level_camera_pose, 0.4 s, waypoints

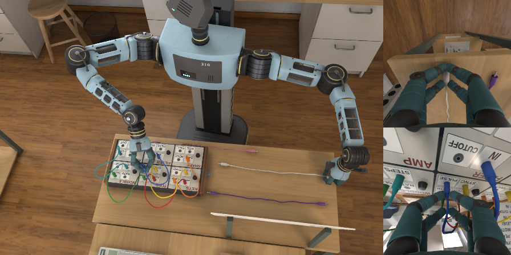R -284 1290 539, 8 75 -65, 99 0 13, 6, tips 18 -11 131, 19 11 130, -19 9 130, -19 -9 130. L 444 1358 502, -13 99 2, -19 0 -98, 0, tips 19 3 131, 19 -6 131, -19 -11 130, -19 8 130. Base. Camera 1383, -7 87 48, 100 8 0
R429822385508575435599500513006t500500500i500500500m500500500r500500500 L611839375487599502481500402000t500500500i500500500m500500500r500500500 B500500500

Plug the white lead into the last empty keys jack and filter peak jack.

R428807391508574434599501513047t500480500i500520501m500522501r500478501 L600822378480598503481499402000t500491496i500515493m500511495r500489495
